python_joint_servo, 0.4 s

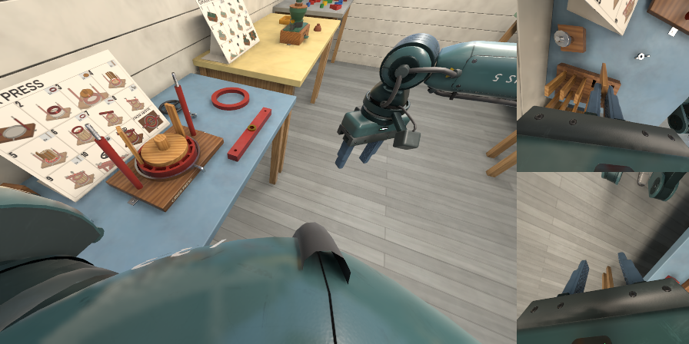R joints 106 34 -104 102 -78 82 -143, 447 -120 899, 0 0 -100, -49 87 0, 54. L joints 38 133 -67 90 -56 73 -42, 145 670 947, -1 0 -100, -3 -100 0, 9. Torso joints 297. Base. Head 14 51. Camera 103 19 1220, 61 16 -77, 25 -97 0
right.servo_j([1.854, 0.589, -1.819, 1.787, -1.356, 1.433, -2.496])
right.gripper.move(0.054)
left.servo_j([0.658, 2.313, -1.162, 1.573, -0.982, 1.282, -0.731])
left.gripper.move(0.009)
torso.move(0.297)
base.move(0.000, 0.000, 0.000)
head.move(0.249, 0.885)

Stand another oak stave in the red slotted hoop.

left.servo_j([0.411, 2.187, -0.812, 1.610, -0.995, 1.276, -0.311])
left.gripper.move(0.000)
head.move(0.247, 0.885)
